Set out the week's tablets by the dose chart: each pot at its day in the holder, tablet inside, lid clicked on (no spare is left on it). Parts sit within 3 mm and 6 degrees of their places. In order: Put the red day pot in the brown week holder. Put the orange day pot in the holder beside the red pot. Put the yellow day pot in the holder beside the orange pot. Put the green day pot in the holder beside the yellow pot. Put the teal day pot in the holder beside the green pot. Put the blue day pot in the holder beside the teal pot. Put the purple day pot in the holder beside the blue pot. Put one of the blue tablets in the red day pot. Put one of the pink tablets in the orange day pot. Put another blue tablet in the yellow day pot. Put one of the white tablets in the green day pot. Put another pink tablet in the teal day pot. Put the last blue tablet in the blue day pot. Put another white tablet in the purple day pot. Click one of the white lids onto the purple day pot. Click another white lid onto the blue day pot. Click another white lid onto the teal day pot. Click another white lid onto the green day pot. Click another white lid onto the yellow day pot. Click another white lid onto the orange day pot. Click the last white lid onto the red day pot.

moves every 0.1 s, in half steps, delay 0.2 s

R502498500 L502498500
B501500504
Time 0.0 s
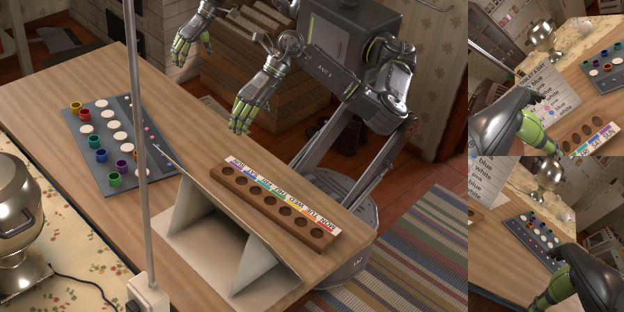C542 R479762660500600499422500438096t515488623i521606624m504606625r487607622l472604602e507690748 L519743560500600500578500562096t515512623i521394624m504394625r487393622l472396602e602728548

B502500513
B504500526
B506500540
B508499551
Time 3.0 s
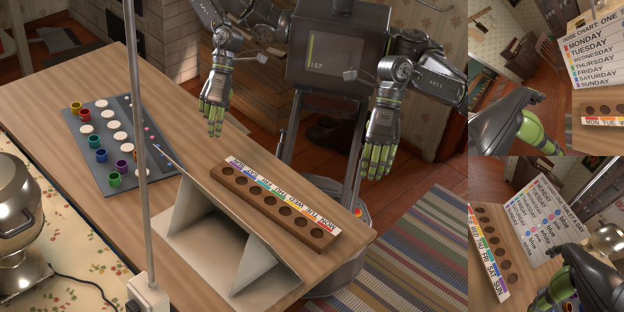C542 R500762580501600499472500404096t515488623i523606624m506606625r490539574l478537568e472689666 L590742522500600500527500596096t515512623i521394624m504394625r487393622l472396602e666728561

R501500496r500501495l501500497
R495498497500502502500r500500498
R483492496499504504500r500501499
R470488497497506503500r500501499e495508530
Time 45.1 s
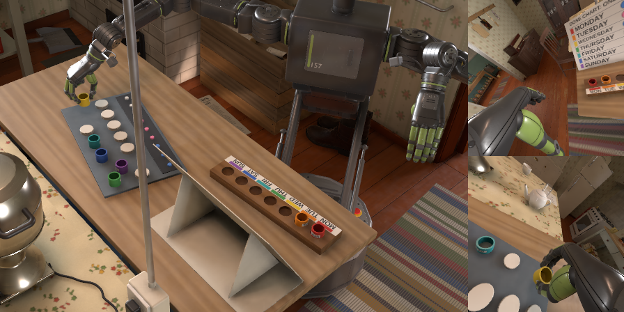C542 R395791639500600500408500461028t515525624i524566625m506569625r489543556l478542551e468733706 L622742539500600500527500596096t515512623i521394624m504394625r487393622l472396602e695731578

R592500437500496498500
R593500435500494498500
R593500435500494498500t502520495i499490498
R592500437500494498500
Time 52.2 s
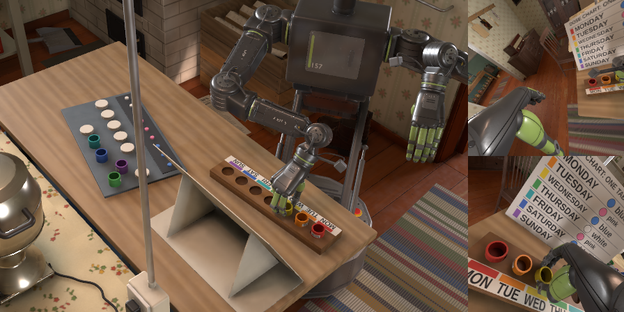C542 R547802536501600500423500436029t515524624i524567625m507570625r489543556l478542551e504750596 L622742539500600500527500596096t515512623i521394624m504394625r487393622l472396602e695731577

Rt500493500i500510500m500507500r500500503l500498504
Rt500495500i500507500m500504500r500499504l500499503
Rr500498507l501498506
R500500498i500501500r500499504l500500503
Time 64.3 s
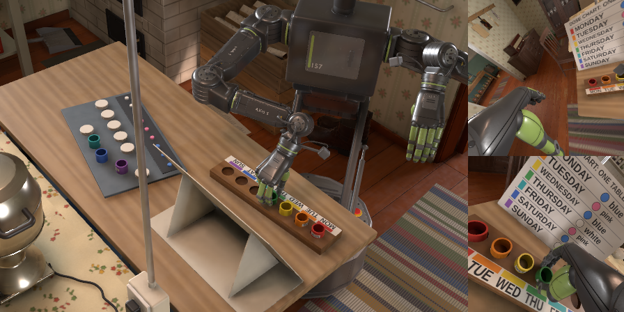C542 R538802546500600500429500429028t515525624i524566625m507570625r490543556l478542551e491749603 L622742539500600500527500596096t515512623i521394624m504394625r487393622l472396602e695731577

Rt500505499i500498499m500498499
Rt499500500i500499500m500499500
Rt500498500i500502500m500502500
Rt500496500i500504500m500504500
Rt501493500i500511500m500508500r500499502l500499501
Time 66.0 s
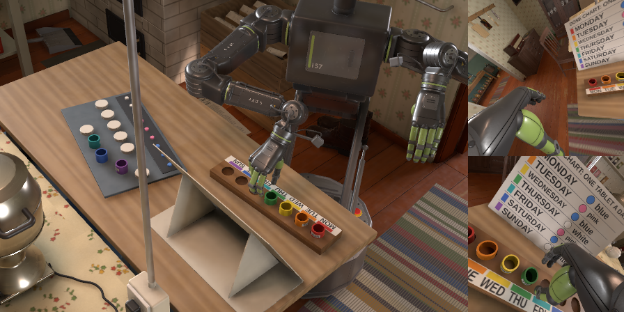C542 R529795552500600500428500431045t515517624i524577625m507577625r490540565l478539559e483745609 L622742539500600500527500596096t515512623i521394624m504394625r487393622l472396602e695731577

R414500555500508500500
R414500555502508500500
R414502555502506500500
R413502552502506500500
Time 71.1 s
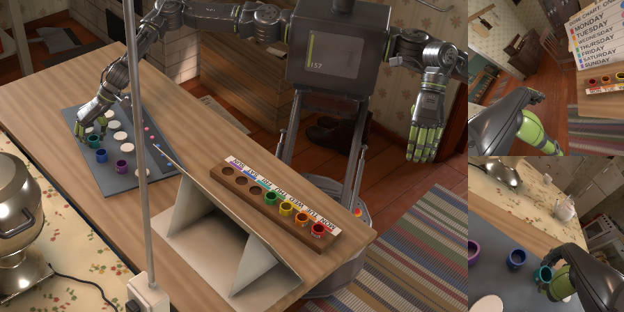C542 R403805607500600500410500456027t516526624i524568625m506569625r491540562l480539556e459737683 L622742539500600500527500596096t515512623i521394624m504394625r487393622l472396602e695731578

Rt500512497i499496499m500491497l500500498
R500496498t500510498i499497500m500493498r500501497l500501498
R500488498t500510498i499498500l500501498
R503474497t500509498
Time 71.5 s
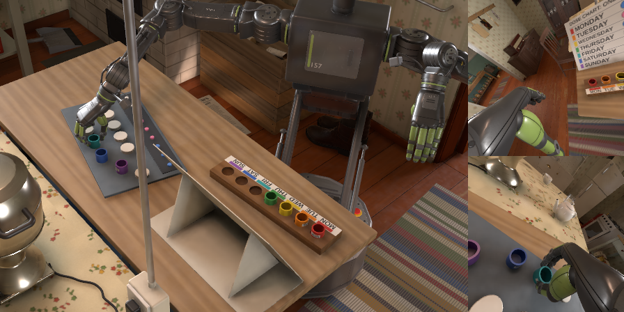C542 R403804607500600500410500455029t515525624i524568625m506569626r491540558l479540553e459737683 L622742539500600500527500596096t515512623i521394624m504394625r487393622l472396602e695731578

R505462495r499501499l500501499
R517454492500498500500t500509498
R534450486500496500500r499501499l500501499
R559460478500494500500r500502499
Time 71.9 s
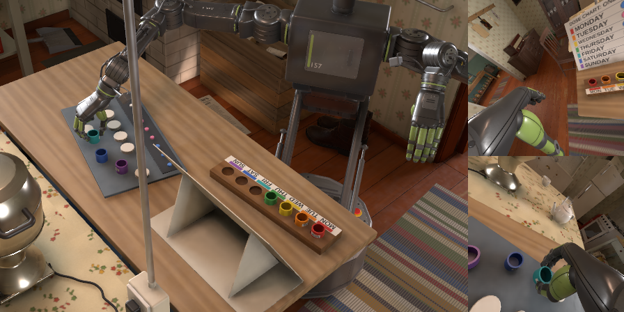C542 R404797606500600500411500455029t515524624i523568625m506569626r490541557l479541552e459736685 L622742539500600500527500596096t515512623i521394624m504394625r487393622l472396602e695731578

R584476470502494500500i500497499
R598490465502492500500t500510498
R600498463500492498500t500512498i500496499m500492498
R600500461500492498500t500514497m500491497
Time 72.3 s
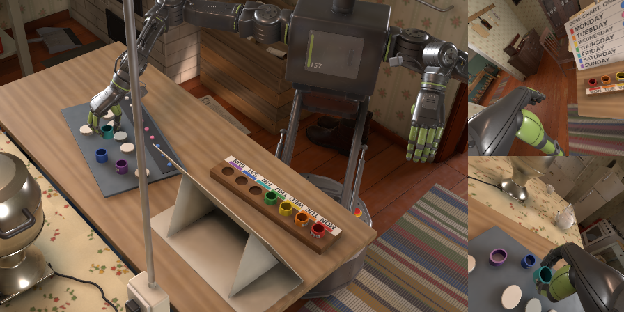C542 R421791601499600500413500451029t515524624i524568625m506569626r490543556l478541551e460735686 L622742539500600500527500596096t515512623i521394624m504394625r487393622l472396602e695731578

R602500462500492500500t500515496i499495499m500490497
R602500464500494500500t500514497
R600500461500494498500t500513497i499496499m499491497
R601500459500492498500t500512497
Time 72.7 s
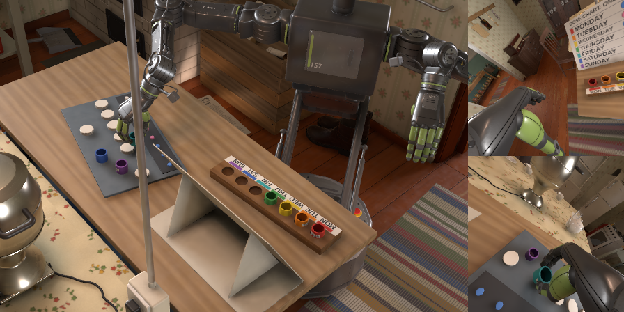C542 R443791593499600500416499446029t515525624i524568625m507569626r490543556l478541551e459737682 L622742539500600500527500596096t515512623i521394624m504394625r487393622l472396602e695731578

R599502459502492500500i500497499
R599502459502492500500t500511497m500492497e495510447
R599500459500492498500e498506444
R599498459500494498500t501513497i499496499m500491497
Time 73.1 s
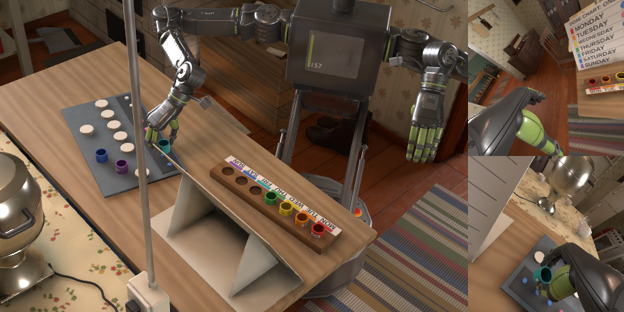C542 R464791585499600500419500441029t515525624i524568625m506569626r490543556l478541551e458740670 L622742539500600500527500596096t515512623i521394624m504394625r487393622l472396602e695731578

R598502457500494500500t501516496i499495499m500490497
R598500455500492500500t501518495i499494498m500489496
R598500455500492500500
R596500454500492500500i499494499e525512416
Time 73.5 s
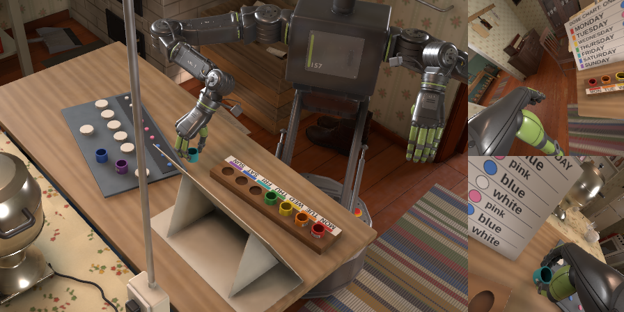C542 R486791576500600500422500437029t515525624i523568625m506569626r490543556l478541551e459744651 L622742539500600500527500596096t515512623i521394624m504394625r487393622l472396602e695731578

R597502452500492498500t501518495e532508415
R597500452500492498500t501519495i499493499m499488496e540508415
R597502452500494500500t501515496i499495498m500490496e546510417
R590504455500494500500i499495499
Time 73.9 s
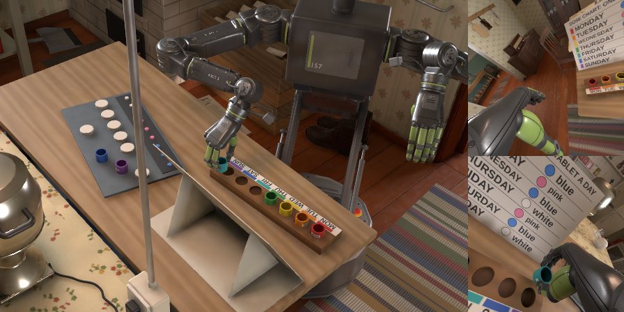C542 R507791566500600500426500433028t515525624i523568625m506569626r490543556l478541551e467746630 L622742539500600500527500596096t515512623i521394624m504394625r487393622l472396602e695731578

R580506460500494500500t500512497i500497499m500491497
R561512470500494500500
R542524480t500513497
R524528487i499496499
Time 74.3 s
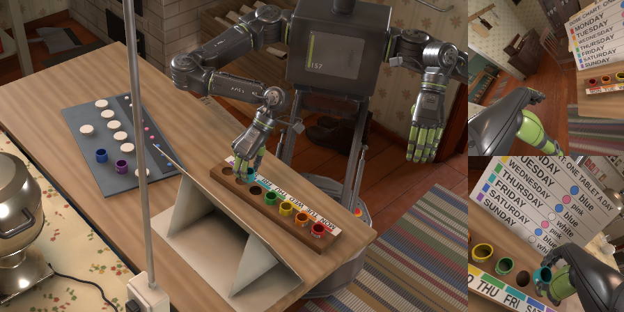C542 R524792558500600500429500430029t515525624i524568625m506569625r490543556l478541551e478749615 L622742539500600500527500596096t515512623i521394624m504394625r487393622l472396602e695731578

R512526493t501514497
R503516495
R500508498
hold
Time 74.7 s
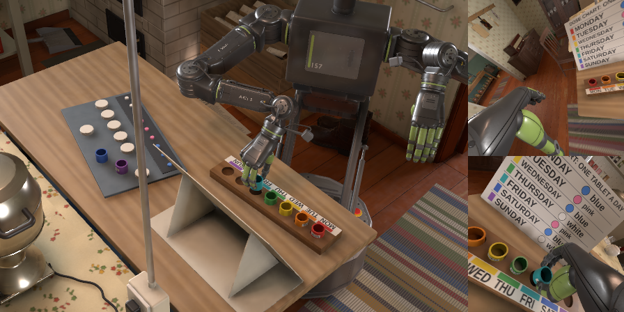C542 R527797556500600500429500429029t515525624i523568625m506569626r490543556l478541551e481752613 L622742539500600500527500596096t515512623i521394624m504394625r487393622l472396602e695731577

hold
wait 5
R503504497
R503508497
R501510496
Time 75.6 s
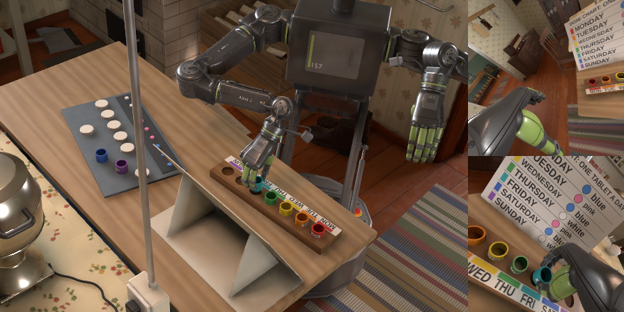C542 R527797556500600500429500429029t515525624i523568625m506569626r490543556l478541551e480752613 L622742539500600500527500596096t515512623i521394624m504394625r487393622l472396602e695731578

R501512496
R500512498
R502512499
R502512499
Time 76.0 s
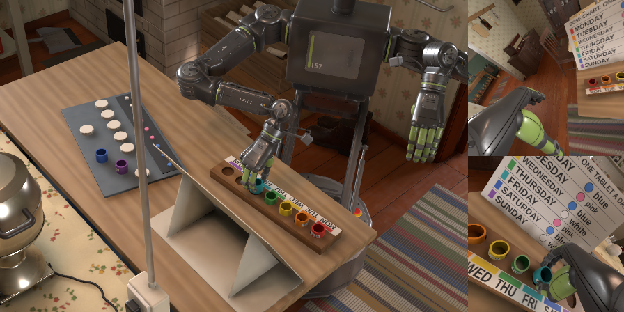C542 R527800556500600500429500429029t515525624i523568625m506569626r490543556l478541551e481753613 L622742539500600500527500596096t515512623i521394624m504394625r487393622l472396602e695731578

R501512496
R501512496
R500510498
hold
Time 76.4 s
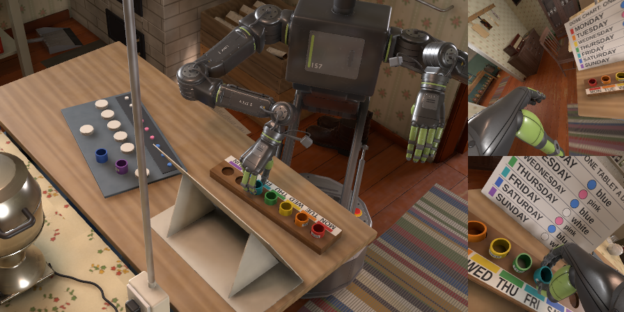C542 R527802556500600500429500429029t515525624i523568625m506569626r490543556l478541551e481755614 L622742539500600500527500596096t515512623i521394624m504394625r487393622l472396602e695731578

hold
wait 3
R500502498
hold
hold
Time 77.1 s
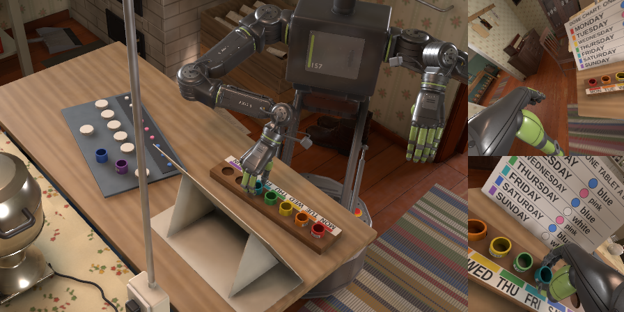C542 R527803556500600500429500429029t515525624i523568625m506569626r490543556l478541551e481755614 L622742539500600500527500596096t515512623i521394624m504394625r487393622l472396602e695731578

Rt500507499i500498500m500495499
Rt499500500i500499500m500499500
Rt500498500i500502500m500502500
Rt500496500i500504500m500504500
Rt500494500i500508500m500508500r500499502l500499501
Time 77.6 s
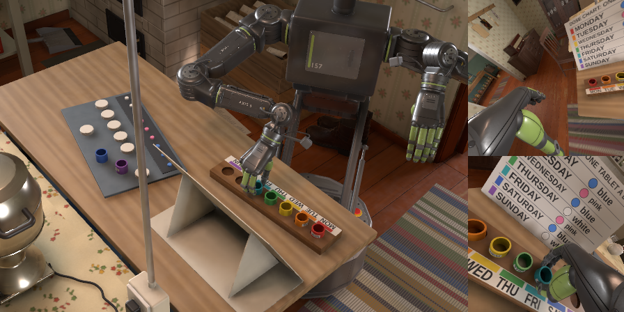C542 R527803556500600500429500429032t515523624i524568625m506570626r490543556l478541551e481755614 L622742539500600500527500596096t515512623i521394624m504394625r487393622l472396602e695731578

Rt500494500r500497503l501497503
Rt500497500m500504499r500498506l500498505
Rm500500499r500499504
R500496498l500500502e493488504
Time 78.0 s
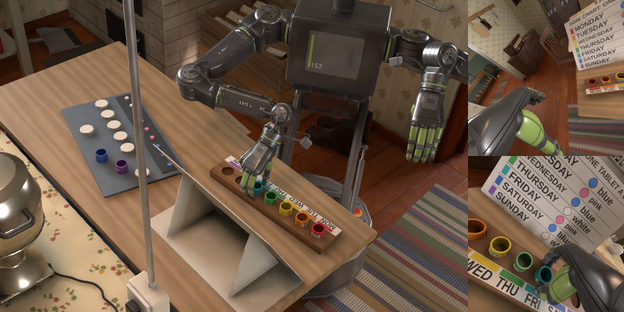C542 R527803556500600500429500429045t515517624i524576625m506577626r490540559l479539554e481755614 L622742539500600500527500596096t515512623i521394624m504394625r487393622l472396602e695731577

R500488498r500500502l501500502
R499478498
R496468499r500500502
R482466508500502500500r500500502l500500502
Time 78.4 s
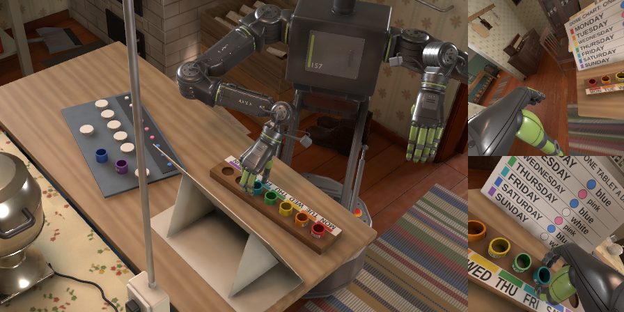C542 R527800556500600500429500429045t515517624i524576625m506577625r490540563l479539557e480753614 L622742539500600500527500596096t515512623i521394624m504394625r487393622l472396602e695731578

R458476520500506500500r500500502
R434488531502508500500r500500502l500500502
R418496539502508500500
R411500543500508500500e439484594
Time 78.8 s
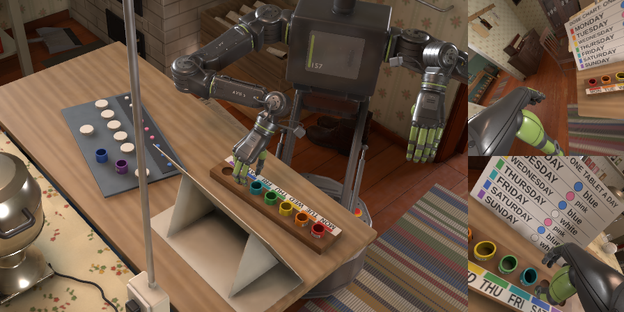C542 R518794561500600500427500432045t515517624i524576625m506577625r490540565l479539559e474750620 L622742539500600500527500596096t515512623i521394624m504394625r487393622l472396602e695731578

R408502545500506500500e446480600
R409502543502508500500e454482600
R409502541502508500500e462480600
R408502537500508500500
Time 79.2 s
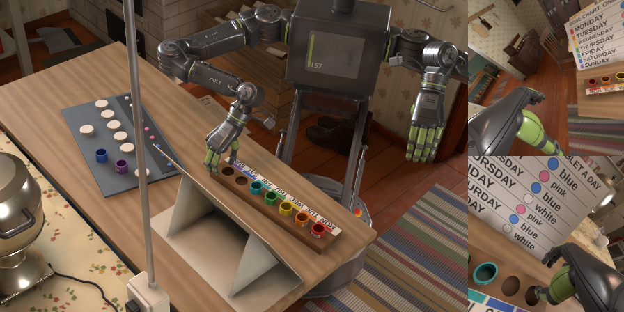C542 R497795571500600500423500436045t515517624i524576625m506577625r490540566l479539560e463747640 L622742539500600500527500596096t515512623i521394624m504394625r487393622l472396602e695731578

R405502534500508500500
R404500529500508502500
R402500527500508502500
R401502523500508500500
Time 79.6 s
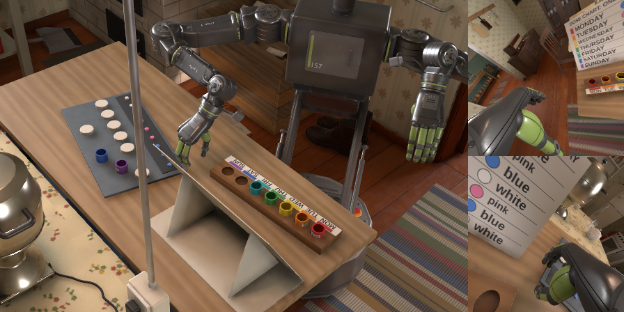C542 R476795579500600500419500441045t515517624i524576625m506577625r490540566l479539560e458743659 L622742539500600500527500596096t515512623i521394624m504394625r487393622l472396602e695731578

R400502520502508500500
R401500518502510500500
R401500518500510502500
R399500516500508502500
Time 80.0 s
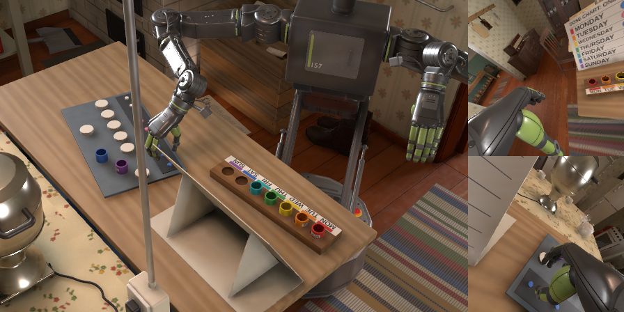C542 R454795584500600501416501446045t515517624i524576625m506577625r490540566l479539560e458740671 L622742539500600500527500596096t515512623i521394624m504394625r487393622l472396602e695731578

R400500514500508500500
R400500512500508500500
R401502510500508502500
R407500508500508502500
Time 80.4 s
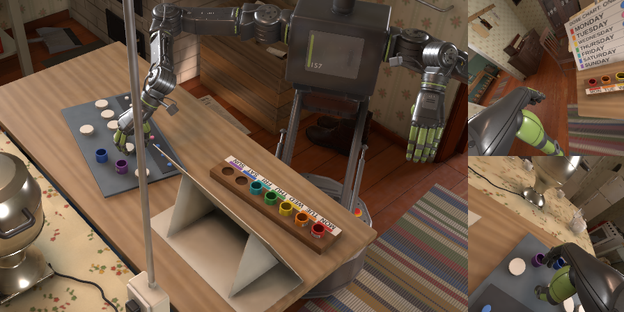C542 R432795588500600501412501452045t515517624i524576625m506577625r490540566l479539560e458739675 L622742539500600500527500596096t515512623i521394624m504394625r487393622l472396602e695731578

R420500505500506502500
R439500503
R458500502
R477500500
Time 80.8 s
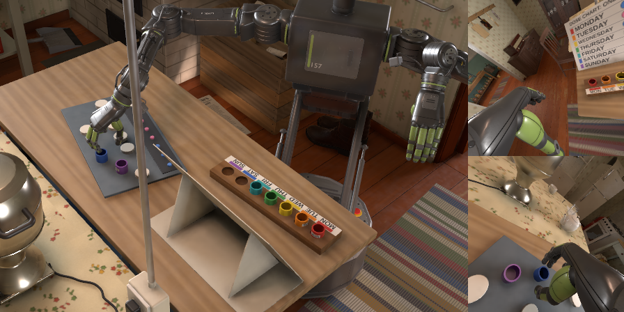C542 R414795590500600500411500455045t515517624i524576625m506577625r490540566l479539560e458740673 L622742539500600500527500596096t515512623i521394624m504394625r487393622l472396602e695731578

R492500498
hold
hold
R500500498
hold
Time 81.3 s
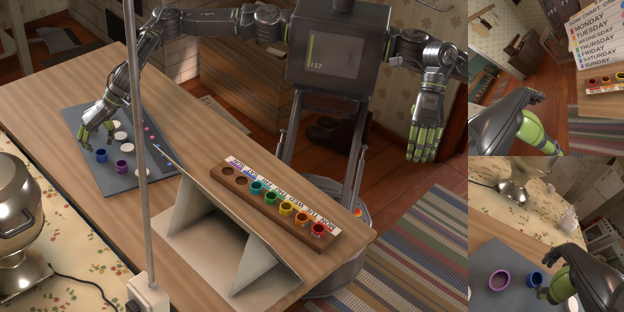C542 R410795590500600500411500455045t515517624i524576625m506577625r490540566l479539560e458740673 L622742539500600500527500596096t515512623i521394624m504394625r487393622l472396602e695731578

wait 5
R503498497
hold
hold
hold
hold
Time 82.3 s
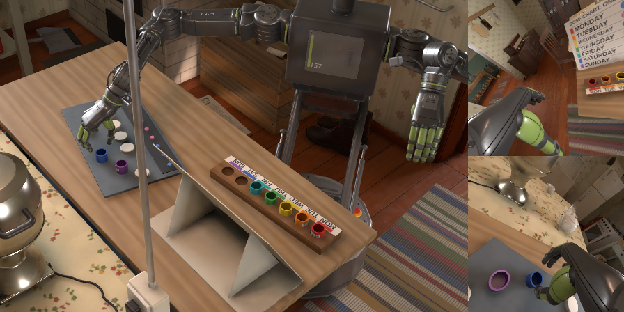C542 R411795590500600500411500455045t515517624i524576625m506577625r490540566l479539560e458740673 L622742539500600500527500596096t515512623i521394624m504394625r487393622l472396602e695731578

R502500499
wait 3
R502522499
R502542499
R502544499
R502534499e498496500
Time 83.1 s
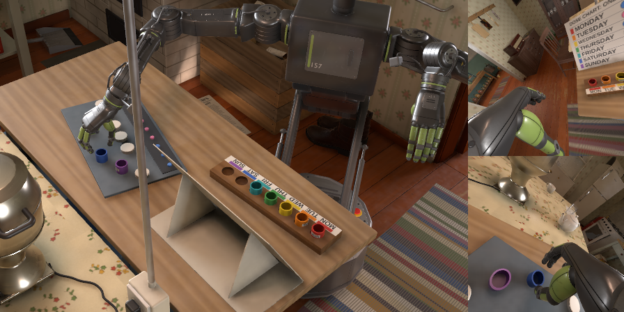C542 R411799590499600500411500455045t515517624i524576625m506577625r490540566l479539560e458741673 L622742539500600500527500596096t515512623i521394624m504394625r487393622l472396602e695731578

R502522499e500496500
R503510497
hold
hold
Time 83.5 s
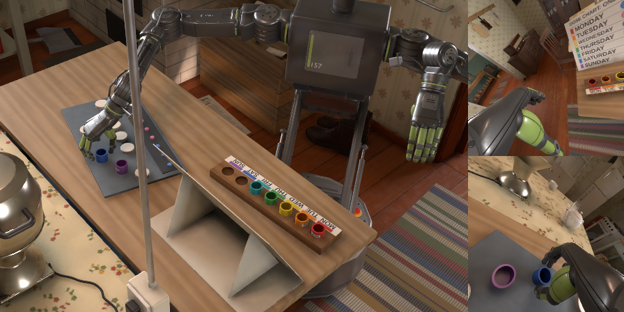C542 R411805591500600500410500455045t515517624i524576625m506577625r490540566l479539560e458741672 L622742539500600500527500596096t515512623i521394624m504394625r487393622l472396602e696731578

hold
Rt500505500i500490500m500490500
hold
Rt500505500i500496500m500495500
Rt500504500i500498500m500498500
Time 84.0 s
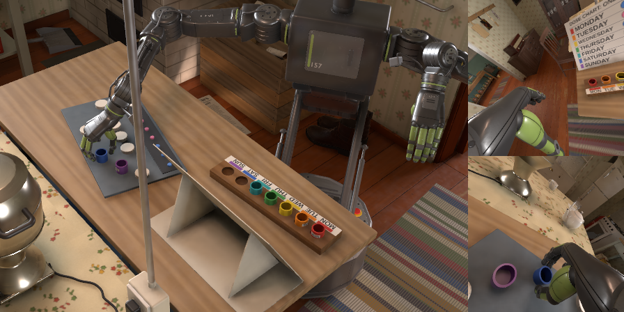C542 R411805590499600500410500455034t515520624i524569625m506569625r490540566l479539560e458741672 L622742539500600500527500596096t515512623i521394624m504394625r487393622l472396602e696731578

Rt501506499i500497500m500497499
Rt502520495i499490498m499489497r500500498l500501498
Rt503532489i498485495m499484493r500500497l501500497
Rt502529490m499485494l501501497
Rt502525493i498487497m500485495r500500497l501501497
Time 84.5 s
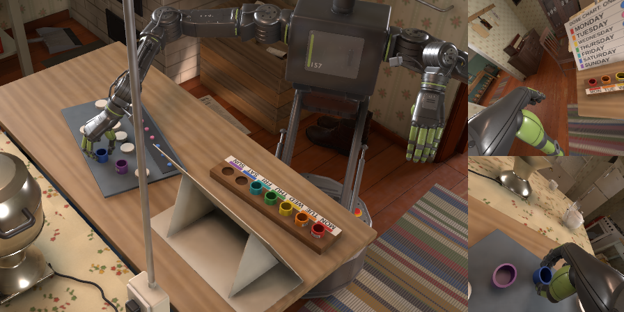C542 R411805590499600500410500455028t515524624i524566625m506568625r490540565l478539559e458741672 L622742539500600500527500596096t515512623i521394624m504394625r487393622l472396602e695731578

Rt501516496i499492498m500490497r500500497
Rt500514497i499493499m500492498r500500497l500500498
Rt500511498i499495499m500493498r500500497l500500498
Rt500509498i499496499m500495498l500500498
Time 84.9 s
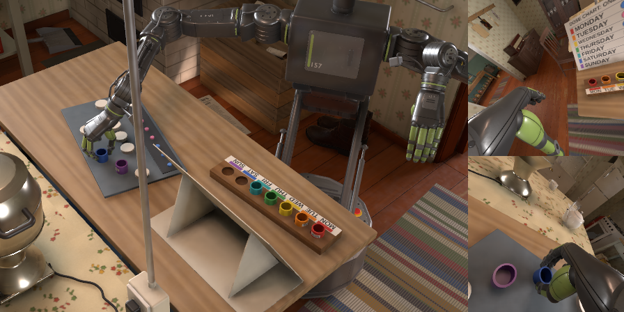C542 R411805590499600500410500455028t515524624i524566625m506567625r490540561l479540555e458741672 L622742539500600500527500596096t515512623i521394624m504394625r487393622l472396602e695731578

R500496498t500507499i500498499m500496499r500501498l500501498
R500488498t500506499
R502474499r499502499
R505462497t500507499
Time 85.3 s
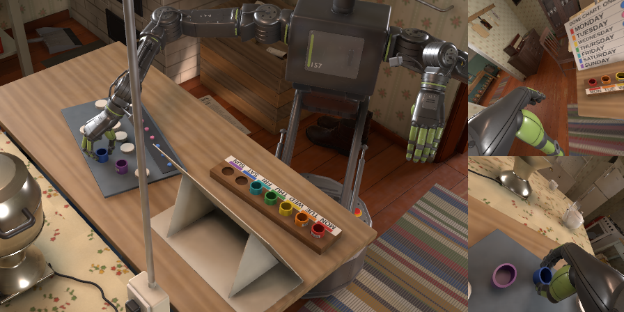C542 R411804590499600500411500455030t515522625i524566625m506568625r490541558l479541553e458741672 L622742539500600500527500596096t515512623i521394624m504394625r487393622l472396602e695731578

R516454496500498500500t500508498m500495498
R535452492500496500500
R559460488500494498500t500509498i499497499m500494498
R584474484500492498500t500511498i499496499r500501499l500500499
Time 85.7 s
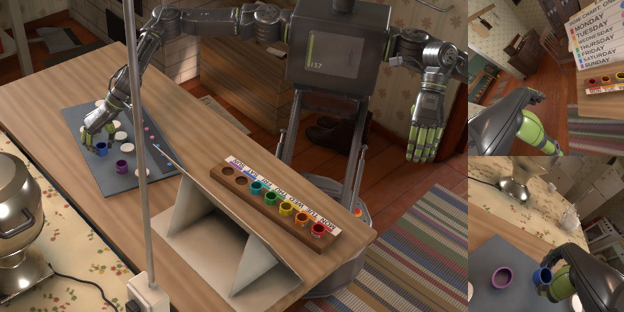C542 R413796590499600500411499455029t515523624i524566625m506567625r490542558l479541552e458739674 L622742539500600500527500596096t515512623i521394624m504394625r487393622l472396602e696731578

R599488482502492500500t501514497i499494499m500492497
R604498481502492500500t501517497i499493499m500491497
R604502479500490498500t501518495i499492498m500490496r500500499
R604502479500490498500t501517496i499493498l500501500
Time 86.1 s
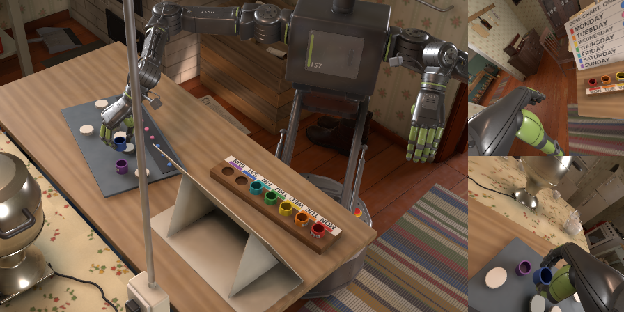C542 R432791587499600500414499450029t515523624i524565625m506567625r490543557l478541551e458738675 L622742539500600500527500596096t515512623i521394624m504394625r487393622l472396602e695731578

R604500479500492498500t501515496i499494498m499492497
R604500479500492500500t501513497i499495499
R603500476500490500500e498500467
R601500474502490499500t501512498
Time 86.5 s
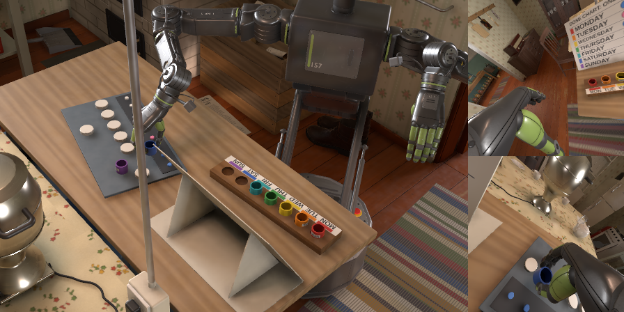C542 R454791583500600500417500444028t515523624i524565625m506567625r490543556l478542551e458740670 L622742539500600500527500596096t515512623i521394624m504394625r487393622l472396602e695731578

R602500472502492499500
R602502470500492498500t500510498i499496499m500494498
R602502470500492500500t501511498
R600502470500492500500t500510498i500497499
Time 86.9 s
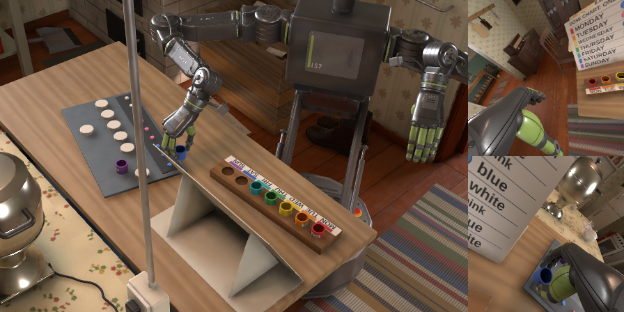C542 R477791578500600500421500439029t515523624i524565625m506567625r490543556l478542551e458742656 L622742539500600500527500596096t515512623i521394624m504394625r487393622l472396602e695731578

R601500468500490500500t500508499i500498499m500495499
R601500468500490498500
R595502468500492498500e531508427
R582506471502494500500t500509498
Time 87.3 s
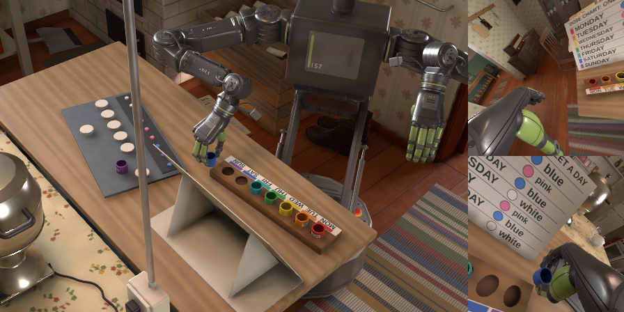C542 R499791572500600500426500433029t515522625i524566625m506567625r490543556l478542551e464746638 L622742539500600500527500596096t515512623i521394624m504394625r487393622l472396602e695731578

R563514479500494500500
R545526487
R525528490
R512524495i499496499
